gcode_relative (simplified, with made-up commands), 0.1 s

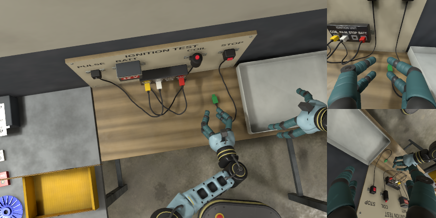R 578 83 323, 20 28 -94, -81 58 0, 112, tips 19 -66 131, 19 66 131, -19 66 131, -19 -66 131. L 584 273 107, 87 27 -42, 30 -95 0, 22, tips 19 19 131, 19 -19 131, -19 -20 131, -19 20 131. Base. Camera 433 425 1317, 13 2 -99, 7 -100 -1

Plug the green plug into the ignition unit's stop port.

T1 G91 G1 X0.4 Y-0.4 Z-0.2
T2 G91 G1 X6.6 Y-5.8 Z-13.2 A0.0 B-0.3 C0.2 S22.8
